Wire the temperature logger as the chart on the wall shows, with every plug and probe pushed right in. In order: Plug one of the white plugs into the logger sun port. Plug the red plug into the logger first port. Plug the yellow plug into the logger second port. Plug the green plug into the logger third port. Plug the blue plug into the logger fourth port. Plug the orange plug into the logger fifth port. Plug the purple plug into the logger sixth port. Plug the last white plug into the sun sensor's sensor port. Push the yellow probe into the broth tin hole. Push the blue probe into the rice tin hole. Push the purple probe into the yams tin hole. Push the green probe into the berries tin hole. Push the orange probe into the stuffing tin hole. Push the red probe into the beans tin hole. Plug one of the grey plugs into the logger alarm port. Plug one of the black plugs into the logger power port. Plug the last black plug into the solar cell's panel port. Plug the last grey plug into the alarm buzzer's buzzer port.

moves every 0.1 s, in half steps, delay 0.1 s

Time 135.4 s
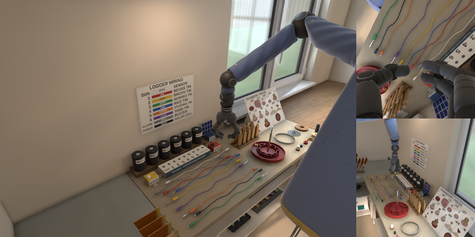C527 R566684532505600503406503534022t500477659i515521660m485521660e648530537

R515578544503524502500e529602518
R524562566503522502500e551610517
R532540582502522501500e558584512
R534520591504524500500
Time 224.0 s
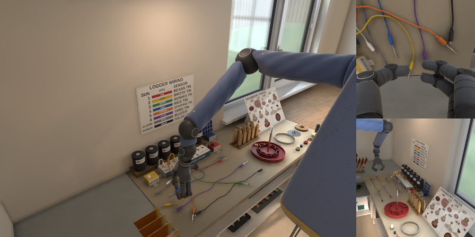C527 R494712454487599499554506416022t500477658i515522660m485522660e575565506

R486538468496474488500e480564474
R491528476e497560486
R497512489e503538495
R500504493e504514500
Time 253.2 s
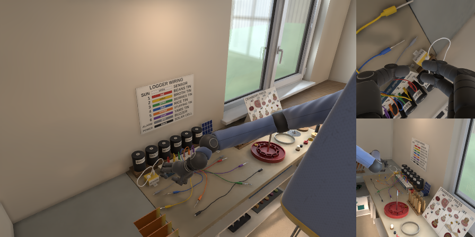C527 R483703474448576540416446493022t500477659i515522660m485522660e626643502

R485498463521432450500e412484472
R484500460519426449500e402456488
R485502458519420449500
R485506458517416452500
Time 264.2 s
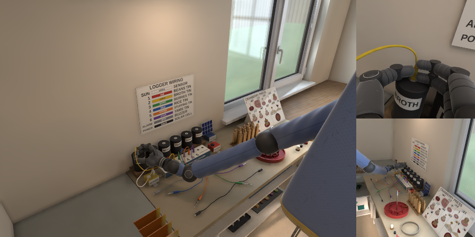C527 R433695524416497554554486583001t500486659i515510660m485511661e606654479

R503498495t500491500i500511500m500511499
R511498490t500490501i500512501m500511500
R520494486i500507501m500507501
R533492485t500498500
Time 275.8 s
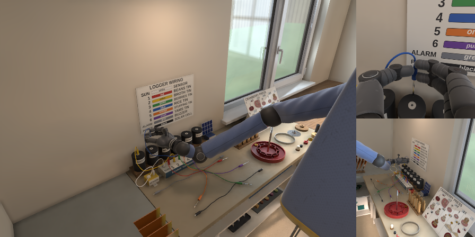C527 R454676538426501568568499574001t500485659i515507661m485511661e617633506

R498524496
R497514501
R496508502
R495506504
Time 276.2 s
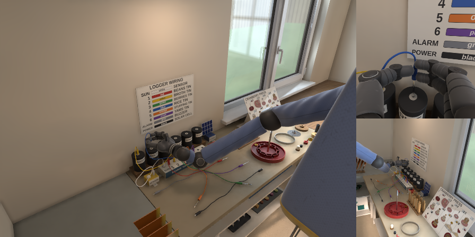C527 R453681538426501568568499574001t500485659i515507661m485511661e616635504

R495506501
R496506500
R498508499
R500512496
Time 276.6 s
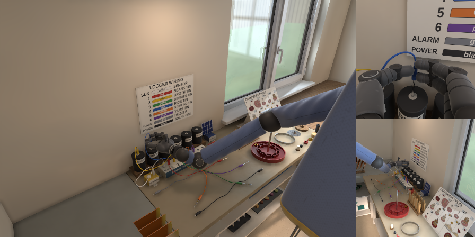C527 R452683539426501568568499574001t500485659i515507661m485511660e615636503

R500522496e491508488
R500528496e489512484
R500532496e488516481
R502540497
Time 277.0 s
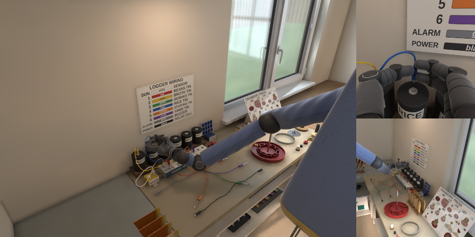C527 R452688539426501568568500574001t500485659i515507661m485511660e613639500

R501538498
R502536497e498530473
R501526498e501528475
R501516498e502522480
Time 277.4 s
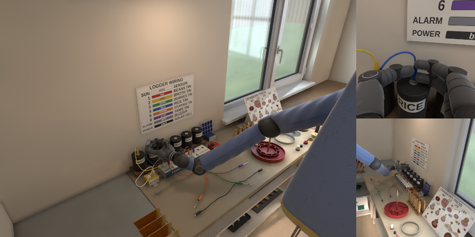C527 R452695539426501568568500574001t500485659i515507661m485511660e613643495

R502510497e500514488
hold
R501512498
hold
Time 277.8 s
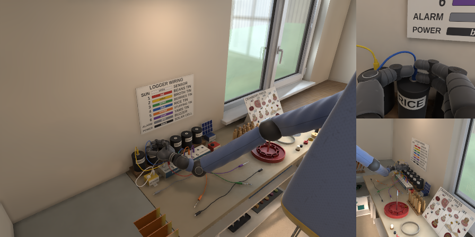C527 R452695539426501568568500574001t500485659i515507661m485511660e613644494

hold
R499506497
R499500497t500512492i500492493m500491494
Rt500500497i500506498m500503498
R502498497t500492500i500513499m500510500
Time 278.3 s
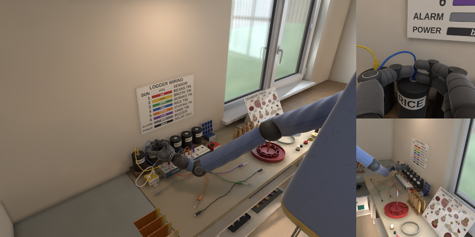C527 R452695539426501568568499574002t500485659i515508660m485512660e614645495

R509498489t500491500i500515500m500511500
R519496484t500491501i500511501m500511501
R534496478t500497500m500508500
R550494479i500501500m500505500e538502518
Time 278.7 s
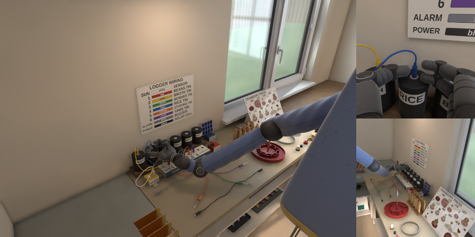C527 R456695536426501568568499574024t500476658i515522660m485523660e618645496

R575494484m500499500e557498530
R593492488e575500534
R599492478m500497500e580502530
R597492463e574504521
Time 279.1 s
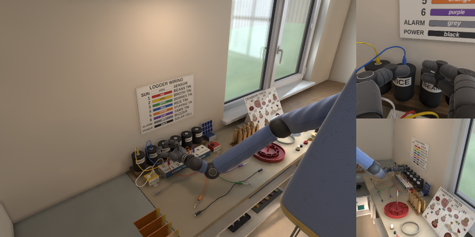C527 R475694532426502568568500574023t500477658i515522660m485523660e634645503

R589492446e564510510
R581494435e557514502
R574492428496500495500e554510504
R571492424490502485500e555500510
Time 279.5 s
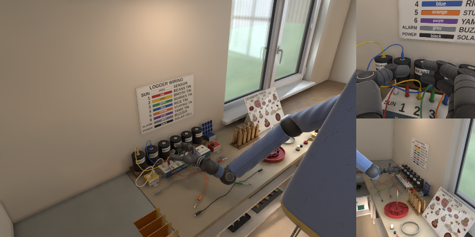C527 R494693520426504567567500574023t500477658i515522660m485522660e648646506

R573492425492500470500e556486520
R576492431496496456500e555472529
R585496451499494448500e564458541
R589500472498492445500e572444548
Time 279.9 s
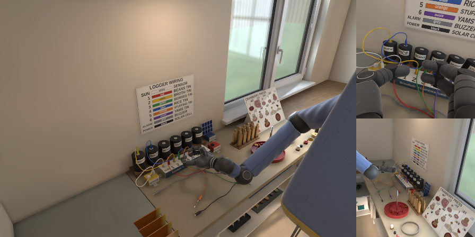C527 R511693506430529565563483576023t500477658i515522660m485522660e660641512

R579504494499490451500e577438546
R567504510499490460500e584440539
R561506515498490464500e593450528
R553502516498488468500e601476507
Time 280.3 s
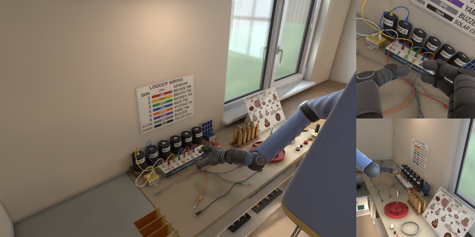C527 R527695507438550561550465580023t500477658i515522660m485522660e675629519

R547502512499488471500e601496491
R542504511498488473500e592506483
R541504513498488473500e580510480
R541504513498486473500e569516474
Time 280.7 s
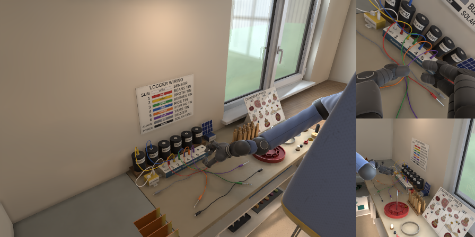C527 R537697511444562555535457583023t500477658i515522660m485522660e692629518

R541504513499484474500e557522471
R541504513499484474500e542522476
R539504512499482474500
R538504514500482472500
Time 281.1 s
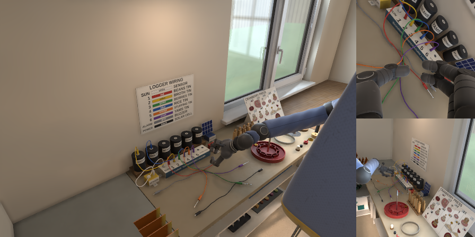C527 R546698514450571549516452586023t500477658i515522660m485522660e701632514

R542506516500480469500
R550506518500474465500
R557506522501468459500e484466527
R563508524500466458500e481452535
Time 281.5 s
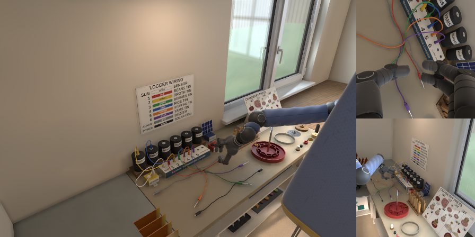C527 R557700518459581542487450585023t500477658i515522660m485522660e701629515

R573510530492468455500e485446537
R585512533485474456500e489446533
R589514535478484459500e492452528
R587520534474490461500e490444532
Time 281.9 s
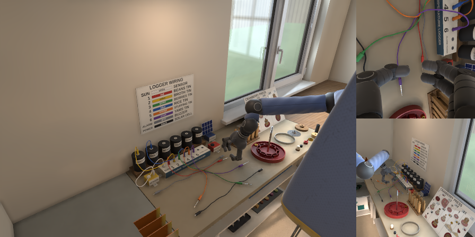C527 R575703525478594527457465583022t500477658i515522660m485522660e701619521

R581534532473492463500e482426541
R573546530475490464500e471418544
R558552523477484468500e461430537
R541548518482480475500e459446529
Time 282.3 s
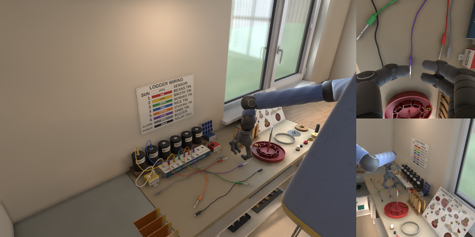C527 R592714531500600509444492583022t500477658i515522660m485522660e696604529

R529538510489486487500e474460520
R520526505e493470512
R512512503e499482506
hold
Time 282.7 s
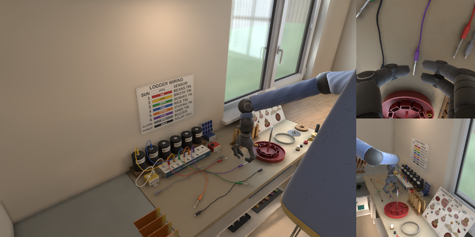C527 R597721533506600505439500579022t500477658i515522660m485522660e693597532

hold
hold
R487512490e482498503
R479526485e465494507
